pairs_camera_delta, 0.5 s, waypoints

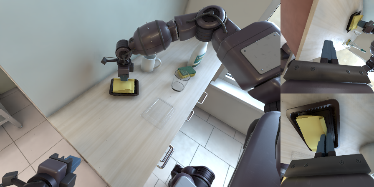R -87 -83 734, -8 63 77, -2 -77 63, 2. L -202 204 405, 12 -6 99, 23 -97 -9, 0. Camera 1441, 8 -64 -76

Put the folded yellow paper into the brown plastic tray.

R: position x=+0 y=+22 z=+34 grip=+2 | L: position x=+0 y=+0 z=+0
